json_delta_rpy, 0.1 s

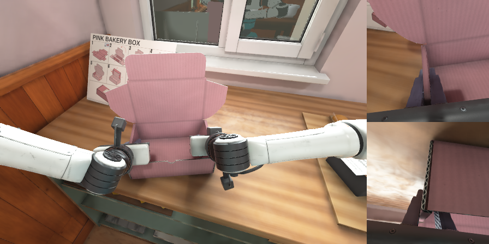R 543 -115 33, 77 1 -64, 1 100 2, 24. L 544 118 29, 81 -1 -59, -1 -100 0, 9. Base. Camera 153 -8 454, 75 -7 -66, -9 -100 0

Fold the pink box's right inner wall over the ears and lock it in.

{"right": {"position": {"x": 0.2, "y": 0.0, "z": 0.4}, "rotation": {"roll": -0.1, "pitch": -0.1, "yaw": 0.1}, "grip": 0.11}, "left": {"grip": 0.00}}
